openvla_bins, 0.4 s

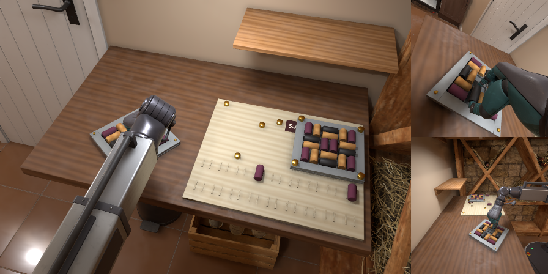R -195 17 1071, -1 66 75, -62 -59 52, 19, tips 15 18 122, 15 72 123, 7 33 70, -8 28 64, -17 31 56. Base. Camera 1725, 0 -66 -75

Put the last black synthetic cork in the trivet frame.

128 135 136 128 128 128 12 128 128 128 128 128 128 128 128 128 128 128 128 128 128 128 128 128 128
